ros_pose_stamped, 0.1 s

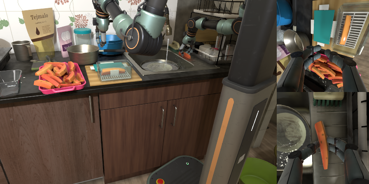R 502 -385 842, 31 -16 -94, -32 -95 5, 17, tips 0 -15 145, 12 17 146, -12 20 146. L 503 260 998, 41 -12 -91, -87 25 -42, 9, tips 0 13 145, 12 -13 147, -12 -13 147. Base. Camera -384 722 1238, 70 -55 -46, -61 -79 3
right_pose: {position: {x: 0.5019, y: -0.3853, z: 0.8418}, orientation: {x: 0.972, y: -0.156, z: 0.166, w: 0.054}}
right_gripper: {position: 0.0172}
right_thumb: {thumb_x: 0.0000, thumb_y: -0.0154, thumb_z: 0.1449}
right_index: {index_x: 0.0115, index_y: 0.0174, index_z: 0.1462}
right_middle: {middle_x: -0.0115, middle_y: 0.0203, middle_z: 0.1462}
left_pose: {position: {x: 0.5029, y: 0.2604, z: 0.9978}, orientation: {x: -0.586, y: 0.780, z: -0.174, w: 0.130}}
left_gripper: {position: 0.0088}
left_thumb: {thumb_x: 0.0000, thumb_y: 0.0132, thumb_z: 0.1451}
left_index: {index_x: 0.0115, index_y: -0.0127, index_z: 0.1469}
left_middle: {middle_x: -0.0115, middle_y: -0.0127, middle_z: 0.1469}
base: {forward: 0.0000, left: 0.0000, turn_left: 0.000}

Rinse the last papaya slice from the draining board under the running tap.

right_pose: {position: {x: 0.5021, y: -0.3851, z: 0.8412}, orientation: {x: 0.972, y: -0.156, z: 0.167, w: 0.053}}
right_gripper: {position: 0.0024}
right_thumb: {thumb_x: 0.0000, thumb_y: -0.0078, thumb_z: 0.1421}
right_index: {index_x: 0.0115, index_y: 0.0110, index_z: 0.1444}
right_middle: {middle_x: -0.0115, middle_y: 0.0138, middle_z: 0.1444}
left_pose: {position: {x: 0.5031, y: 0.2604, z: 0.9977}, orientation: {x: -0.586, y: 0.780, z: -0.174, w: 0.130}}
left_gripper: {position: 0.0090}
left_thumb: {thumb_x: 0.0000, thumb_y: 0.0128, thumb_z: 0.1453}
left_index: {index_x: 0.0115, index_y: -0.0122, index_z: 0.1472}
left_middle: {middle_x: -0.0115, middle_y: -0.0122, middle_z: 0.1472}
